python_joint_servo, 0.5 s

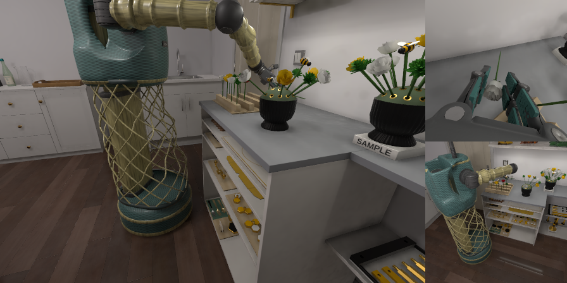R joints 87 4 68 85 39 87 105, 857 147 970, 73 -29 -61, -26 -95 14, 34. Torso joints 787. Base. Camera 734 -1091 1146, -22 89 -40, 97 23 -1
arm.servo_j([1.518, 0.064, 1.192, 1.480, 0.673, 1.516, 1.839])
arm.gripper.move(0.034)
torso.move(0.787)
base.move(0.000, 0.000, 0.000)

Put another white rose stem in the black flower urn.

arm.servo_j([1.659, 0.216, 1.292, 1.584, 1.008, 1.492, 1.357])
arm.gripper.move(0.032)
